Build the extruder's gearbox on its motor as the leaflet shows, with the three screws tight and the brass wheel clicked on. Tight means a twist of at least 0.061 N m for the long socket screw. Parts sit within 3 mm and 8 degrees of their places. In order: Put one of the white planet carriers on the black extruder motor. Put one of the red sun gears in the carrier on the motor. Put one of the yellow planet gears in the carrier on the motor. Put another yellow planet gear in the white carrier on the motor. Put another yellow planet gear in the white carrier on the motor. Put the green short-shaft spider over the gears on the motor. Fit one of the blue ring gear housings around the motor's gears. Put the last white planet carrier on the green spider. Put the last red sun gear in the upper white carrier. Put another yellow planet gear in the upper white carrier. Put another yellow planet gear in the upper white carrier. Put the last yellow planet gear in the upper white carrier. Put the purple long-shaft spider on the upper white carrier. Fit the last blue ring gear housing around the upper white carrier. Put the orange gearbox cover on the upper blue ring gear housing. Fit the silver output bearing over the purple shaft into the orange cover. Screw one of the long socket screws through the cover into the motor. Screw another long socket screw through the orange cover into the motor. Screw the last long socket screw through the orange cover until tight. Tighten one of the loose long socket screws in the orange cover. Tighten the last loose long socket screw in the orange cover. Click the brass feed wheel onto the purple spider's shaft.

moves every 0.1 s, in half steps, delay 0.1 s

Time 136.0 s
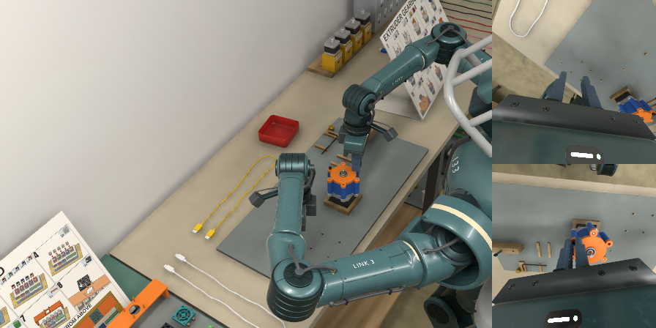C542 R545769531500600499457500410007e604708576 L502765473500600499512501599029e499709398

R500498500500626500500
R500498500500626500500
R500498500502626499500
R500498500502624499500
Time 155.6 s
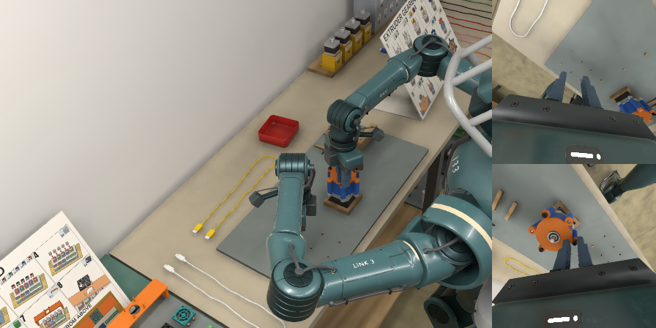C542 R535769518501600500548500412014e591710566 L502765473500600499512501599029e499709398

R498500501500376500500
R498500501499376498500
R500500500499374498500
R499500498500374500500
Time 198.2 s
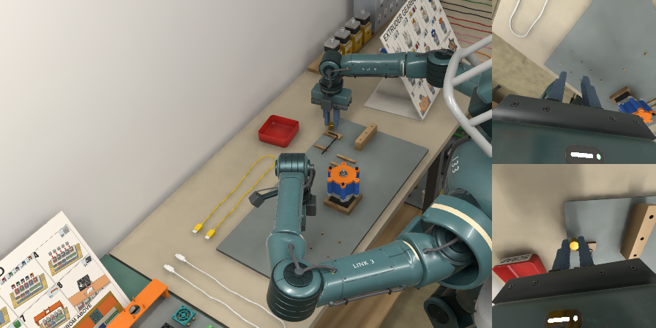C542 R536789603501600499589499455017e606728579 L502765473500600499512501599029e499709398

R500440413
R501456391
R501466380e505478502
R500466376e491476495
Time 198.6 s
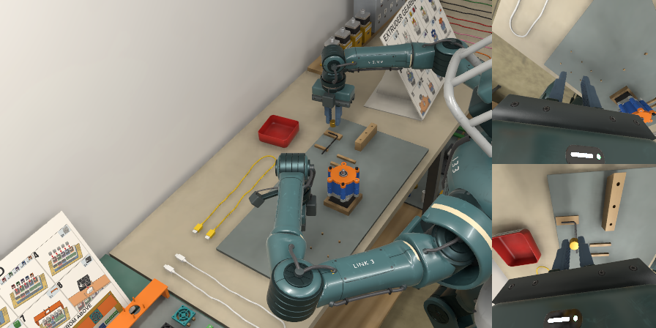C542 R536776586501600500589499455017e610722581 L502765473500600499512501599029e499709398

R500466376
R500468376
R500466376
R500468376
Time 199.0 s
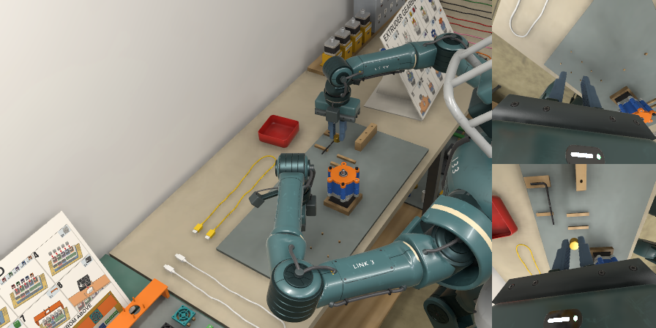C542 R536769561501600500589499455017e608718580 L502765473500600499512501599029e499709398

R500468378
R502472386
R500484413
R501500445
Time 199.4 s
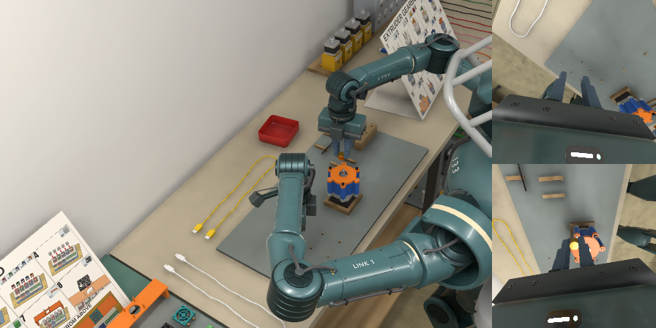C542 R536762536501600500589499455017e600714574 L502765473500600499512501599029e499709398

R500506474
hold
hold
hold
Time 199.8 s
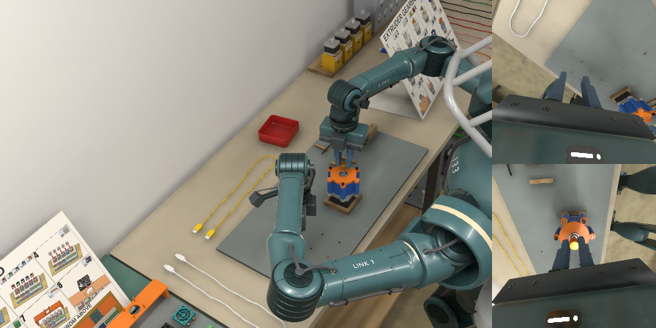C542 R536762528501600500589499455017e596714571 L502765473500600499512501599029e499709398

R500502500
R499506498
R499514498
R500520500
R500520500
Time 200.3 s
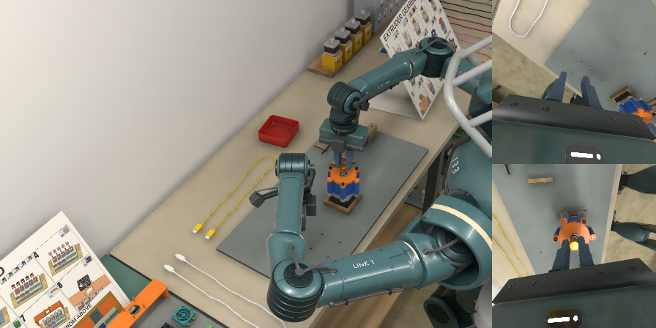C542 R536764528501600500589499455017e596715571 L502765473500600499512501599029e499709398

R500520500
R500518500
R500520500
R500524500
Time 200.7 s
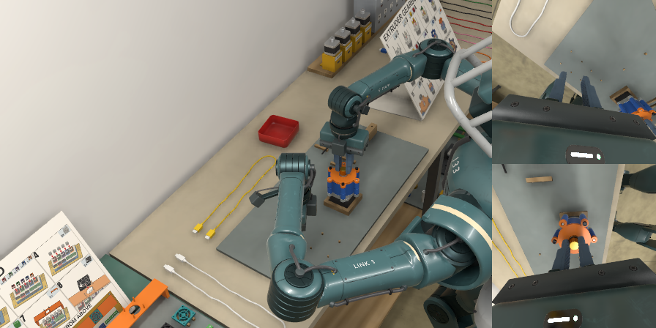C542 R536767528500600500589500455017e596716572 L503765473500600499512501599029e499709398

R500526500501500497500
hold
R501526502
hold
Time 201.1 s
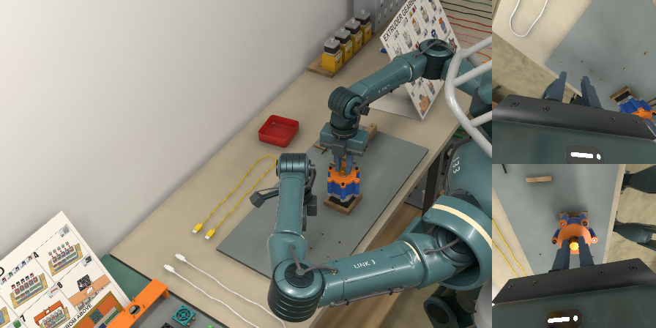C542 R536767528500600500589500455017e596716572 L503765473500600499512501599029e499709398

hold
R501512502
R500504500
R500498500
R500494500
hold
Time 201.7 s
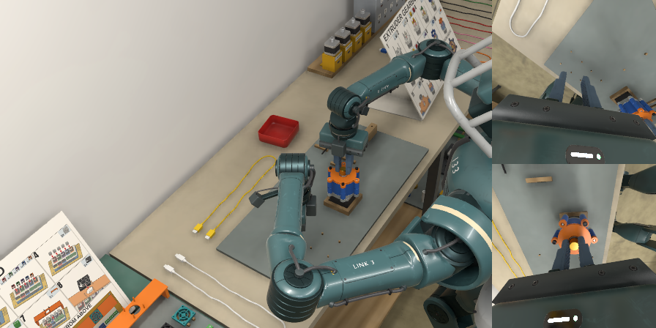C542 R536767528501600500589499455017e596716571 L502765473500600499512501599029e499709398

hold
hold
R500498500
R500500500500500500517
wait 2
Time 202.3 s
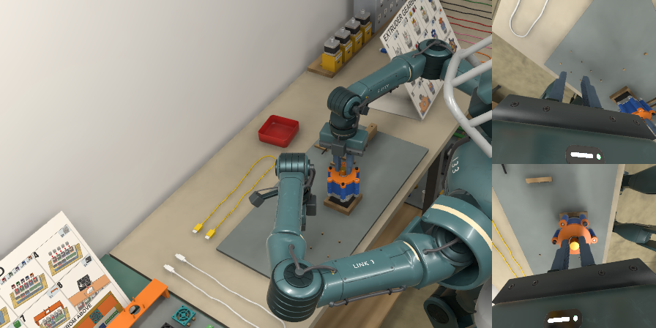C542 R536767528501600500589499455024e596716571 L502765473500600499512501599029e499709398

hold
R500498500
R500478500
R503456503
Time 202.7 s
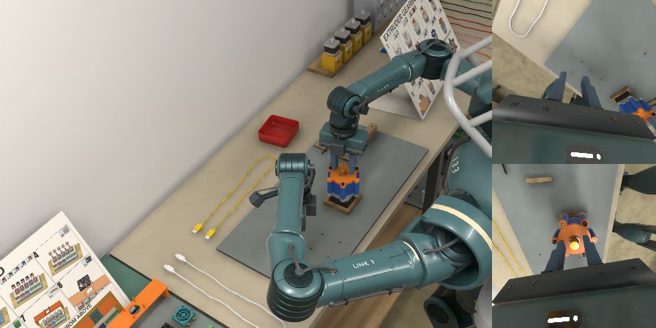C542 R536766528501600500589499455034e596716571 L502765473500600499512501599029e499709398

R521440515
R543434530
R565444546
R577460554
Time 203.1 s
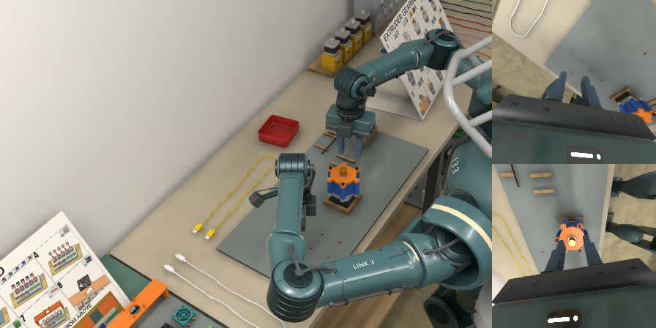C542 R542754532501600500589499455034e600711574 L502765473500600499512501599029e499709398

R571472550
R555480537
R530490520
hold
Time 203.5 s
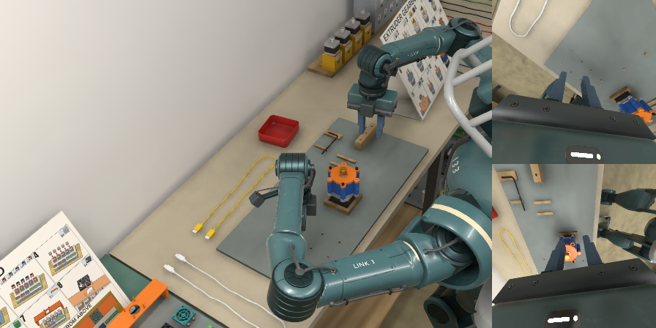C542 R555748542501600500589499455034e614709582 L502765473500600499512501599029e499709398

hold
R500500500500500500500
R500500500
hold
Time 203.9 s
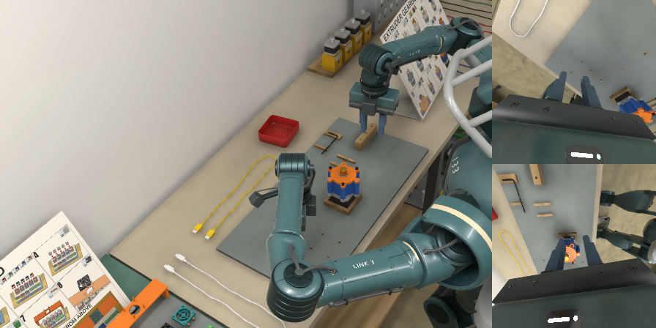C542 R555748542501600500589499455034e616709582 L502765473500600499512501599029e499709398

hold
hold
hold
hold
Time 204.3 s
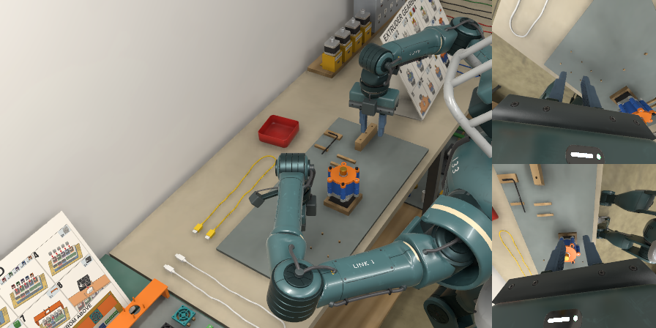C542 R555748542501600500589499455034e616709582 L502765473500600499512501599029e499709398

hold
hold
hold
hold
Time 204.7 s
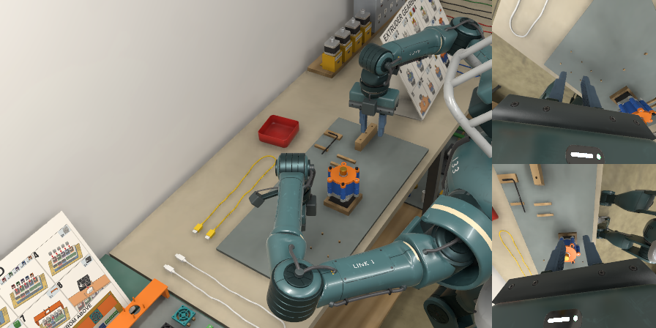C542 R555748542501600500589499455034e616709582 L502765473500600499512501599029e499709398

done
